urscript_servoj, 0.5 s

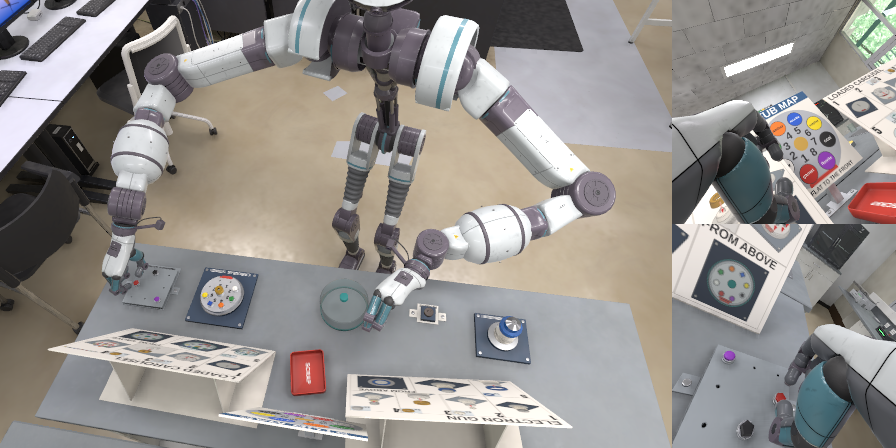R joints 77 63 -72 87 54 -44 35, 800 -464 31, 5 -1 -100, 100 0 5, 12, tips 25 36 133, 26 81 135, 8 54 93. L joints 41 64 -44 125 -28 -40 88, 701 249 174, 76 -13 -64, -63 12 -77, 14, tips 24 -34 133, 26 -83 136, 9 -54 93. Torso joints 512. Camera 1058 344 1104, -53 -26 -81, -42 91 -2
servoj([1.3356, 1.0966, -1.2550, 1.5213, 0.9365, -0.7610, 0.6082]) # right
rq_move(230) # right
set_thumb([0.025, 0.036, 0.133]) # right
set_index([0.026, 0.081, 0.135]) # right
set_middle([0.008, 0.054, 0.093]) # right
servoj([0.7075, 1.1151, -0.7737, 2.1787, -0.4852, -0.6971, 1.5396]) # left
rq_move(224) # left
set_thumb([0.024, -0.034, 0.133]) # left
set_index([0.026, -0.083, 0.136]) # left
set_middle([0.009, -0.054, 0.093]) # left
set_torso([0.512])

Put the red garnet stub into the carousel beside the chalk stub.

servoj([1.3300, 1.0842, -1.2848, 1.4992, 0.9176, -0.7240, 0.6276]) # right
rq_move(229) # right
set_thumb([0.025, 0.035, 0.133]) # right
servoj([0.7104, 1.1139, -0.7744, 2.1778, -0.4829, -0.6971, 1.5373]) # left
set_thumb([0.024, -0.033, 0.133]) # left
set_index([0.025, -0.083, 0.135]) # left
